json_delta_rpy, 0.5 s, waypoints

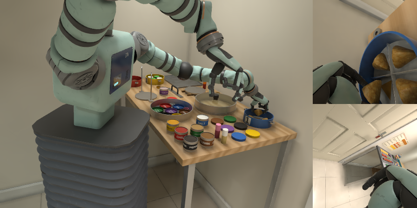R 442 -180 306, -6 -20 -98, 96 -26 0, 28, tips 12 11 105, 12 67 105, 6 36 62. L 644 403 41, 5 40 -92, -99 12 0, 22, tips 12 -15 104, 12 -62 106, 6 -37 57. Base. Camera 415 -751 503, -23 90 -38, 97 25 3

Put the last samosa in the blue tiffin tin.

{"right": {"position": {"x": 0.4, "y": -0.6, "z": -0.2}, "rotation": {"roll": -0.1, "pitch": 0.0, "yaw": -0.4}, "grip": 0.36, "thumb": {"thumb_x": 0.0, "thumb_y": -0.9, "thumb_z": 0.0}, "index": {"index_x": 0.0, "index_y": -0.6, "index_z": 0.0}, "middle": {"middle_x": 0.0, "middle_y": 0.0, "middle_z": 0.1}}, "left": {"position": {"x": -0.1, "y": -0.4, "z": -23.0}, "rotation": {"roll": 0.0, "pitch": -0.1, "yaw": 0.2}, "grip": 0.08, "thumb": {"thumb_x": 0.9, "thumb_y": -4.3, "thumb_z": 0.0}, "index": {"index_x": 1.0, "index_y": 5.1, "index_z": -0.9}, "middle": {"middle_x": 0.0, "middle_y": 0.0, "middle_z": 0.2}}, "base": {"forward": -0.3, "left": 0.4, "turn_left": 0.0}}
